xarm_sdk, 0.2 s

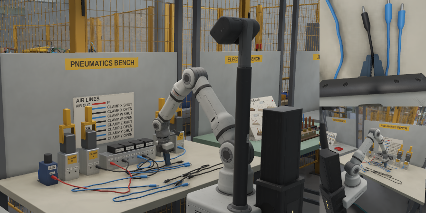R 595 -104 17, -4 -20 -98, -99 15 1, 5. Base. Camera -955 1321 633, 74 -65 -15, -66 -75 0
arm.set_servo_cartesian([594.9, -104.3, 17.3, 179.7, -11.9, -98.5])
arm.set_gripper_position(40)
base.move(0.0, 0.0, 0.0)

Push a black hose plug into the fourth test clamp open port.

arm.set_servo_cartesian([592.2, -105.3, 17.1, 179.7, -11.9, -100.3])
arm.set_gripper_position(2)
base.move(0.2, 0.0, 0.0)
